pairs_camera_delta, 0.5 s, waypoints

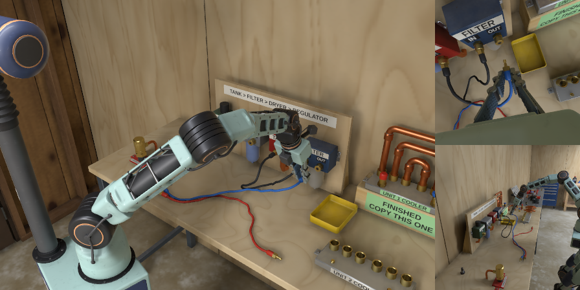R 281 102 1382, 33 61 72, 70 35 -62, 16. Base. Camera 992, -4 -85 -52

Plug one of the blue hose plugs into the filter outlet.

position x=+21 y=-5 z=+20 rotation rx=+0.0 ry=-4.1 rz=-3.2 grip=-16 | base forward=+0 left=+0 turn_left=+0.0
